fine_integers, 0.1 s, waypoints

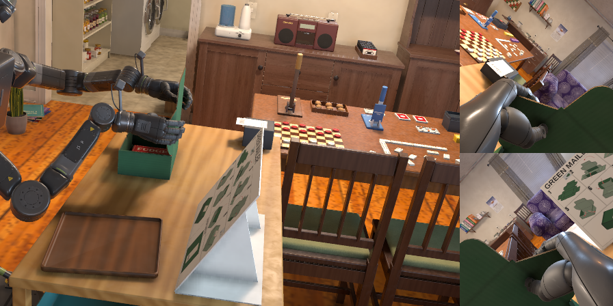R 645 14 188, 61 77 -18, 79 -62 0, 23, tips 15 28 124, 21 65 125, 4 65 125, -12 66 122, -28 69 109. L 643 256 188, 60 -78 -18, -79 -61 0, 22, tips 15 -28 124, 21 -65 125, 4 -65 125, -12 -66 121, -28 -69 109. Base. Camera 773 -1619 779, 2 93 -38, 99 2 12
64479,1351,18848,-18539,-9038,-15451,2254,1472,2779,12449,2096,6530,12524,402,6537,12533,-1244,6602,12175,-2775,6891,10946,64322,25618,18791,18487,-9064,15420,2202,1499,-2823,12428,2095,-6506,12547,386,-6544,12545,-1228,-6556,12130,-2791,-6872,10905,0,0,0

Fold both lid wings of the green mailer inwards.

64083,1142,18848,-20660,-6326,-17224,2230,1516,2820,12449,2093,6563,12520,403,6552,12539,-1246,6721,12172,-2773,6739,10846,63913,26009,18791,20675,-6320,17271,2112,1474,-2826,12480,2092,-6540,12550,388,-6553,12559,-1230,-6601,12133,-2691,-6770,10905,-1,6,5
